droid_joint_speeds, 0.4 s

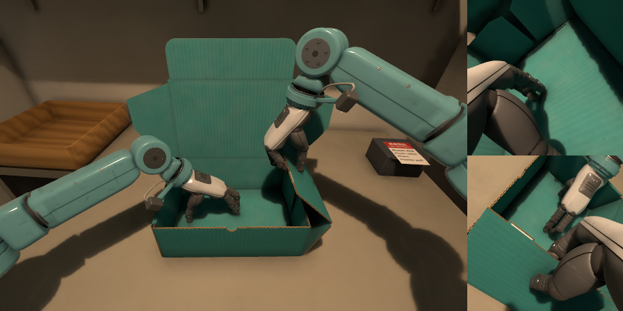R joints 99 22 -67 77 89 -103 -31, 539 -130 163, -3 -44 -90, 7 89 -44, 0, tips 15 40 124, 20 53 125, 4 54 126. L joints 75 29 -66 88 84 -64 -27, 541 49 15, 2 -3 -100, -22 97 -3, 96, tips 15 12 122, 22 -106 124, 5 -101 125. Torso joints 243. Base. Head 0 36. Camera 180 0 452, 81 0 -58, 0 -100 0

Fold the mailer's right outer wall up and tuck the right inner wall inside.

[0.04, -0.07, -0.06, -0.04, -0.01, 0.01, 0.03, 1.00, 0.000, 0.000, 0.000, 0.000, 0.000, 0.000, 0.000, 0.000, 0.000, 0.00, 0.00, 0.00, 0.00, 0.00, 0.00, -0.01, 0.11, 0.000, 0.000, 0.000, 0.000, 0.000, 0.000, -0.002, -0.012, 0.000, 0.001, 0.000, 0.000, 0.000, 0.00, 0.00]
